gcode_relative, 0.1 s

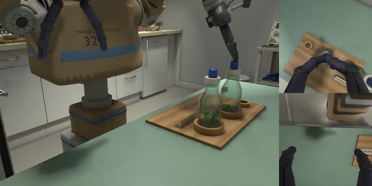R 327 -271 245, 0 0 -100, 0 100 0, 126, tips 0 -74 146, 0 74 147. L 509 134 195, 37 21 -91, 51 -86 1, 0, tips 0 5 145, 0 -5 145. Base. Camera 768 -539 302, -66 69 -31, 73 69 -2

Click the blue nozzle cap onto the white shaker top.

T1 G91 G1 X-0.4 Y-0.2 Z0.1
T2 G91 G1 X0.0 Y-0.3 Z-2.3
T2 M100 (thumb) 0.0 -6.0 -6.3
T2 M100 (index) 0.0 7.2 -10.1
